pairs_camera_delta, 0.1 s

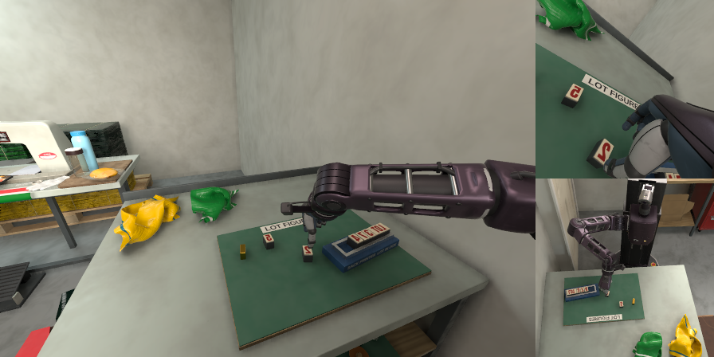R 97 135 495, 0 92 40, -1 -40 91, 28, tips 12 12 104, 13 67 105, 5 37 62, -8 34 55, -18 33 50. Base. Camera 406, 0 -91 -40

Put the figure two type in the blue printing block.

position x=+1 y=+9 z=+3 rotation rx=+0.0 ry=-0.1 rz=-0.1 grip=+1 thumb thumb_x=+0 thumb_y=+0 thumb_z=+0 index index_x=+0 index_y=+0 index_z=+0 middle middle_x=+0 middle_y=+0 middle_z=+0 ring ring_x=+0 ring_y=+0 ring_z=+0 little little_x=+0 little_y=+0 little_z=+0 | base forward=+0 left=+0 turn_left=+0.0
